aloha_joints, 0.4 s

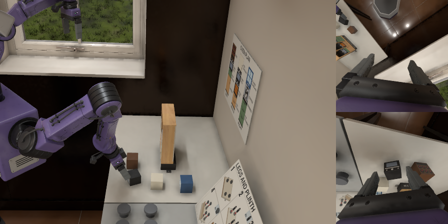R joints 142 34 6 136 -114 -43 134, 414 -289 78, 36 -14 -92, 38 92 1, 75. L joints 153 3 18 44 44 -143 67, 527 202 565, 0 0 -100, 0 100 0, 94. Torso joints 830. Base. Camera -315 -1151 1069, 65 56 -51, 67 -74 5
[2.667, 0.057, 0.319, 0.767, 0.776, -2.497, 1.171, 1.00, 2.476, 0.589, 0.110, 2.372, -1.990, -0.744, 2.347, 0.80, 0.830, 0.000, 0.000, 0.000]

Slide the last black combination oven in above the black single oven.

[2.665, 0.057, 0.319, 0.765, 0.777, -2.498, 1.172, 1.00, 2.316, 0.612, 0.153, 2.267, -2.080, -0.754, 2.390, 0.80, 0.830, 0.000, 0.000, 0.000]
